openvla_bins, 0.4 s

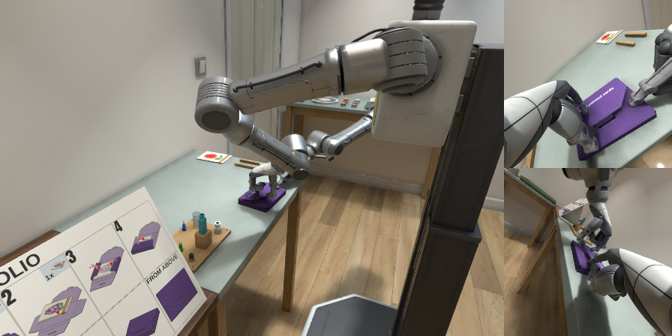R 138 75 1274, -31 93 19, -75 -11 -65, 0, tips 27 86 102, 31 119 131, 5 43 70, -11 41 63. L 38 95 1151, -4 91 42, 86 24 -45, 14, tips 16 -29 122, 18 -72 124, 6 -47 80, -11 -43 71. Base. Camera 1398, 1 -91 -41

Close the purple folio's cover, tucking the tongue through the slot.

128 128 128 128 128 128 0 128 128 128 127 128 128 128 128 128 128 128 128 127 129 129 128 128 128 35 128 128 128 128 128 128 128 128 128 128 128 128 128 128 128
